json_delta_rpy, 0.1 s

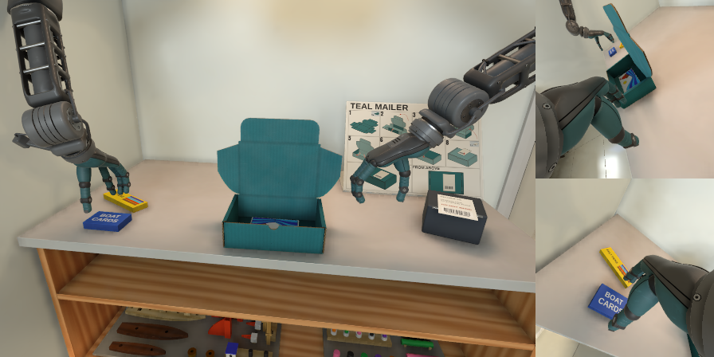R 136 -463 74, 1 1 -100, -100 1 -1, 87, tips 15 -5 125, 21 95 127, 4 99 125, -13 99 122. L 122 173 127, 0 0 -100, -5 100 0, 71, tips 15 -4 125, 21 -89 126, 4 -90 126, -13 -90 121. Base. Camera 738 14 387, -92 -12 -36, -14 99 2

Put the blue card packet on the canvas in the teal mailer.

{"right": {"grip": 0.73, "thumb": {"thumb_x": 0.0, "thumb_y": 6.4, "thumb_z": 0.2}, "index": {"index_x": 0.0, "index_y": -3.5, "index_z": 0.9}, "middle": {"middle_x": 0.0, "middle_y": -2.1, "middle_z": 0.0}}}
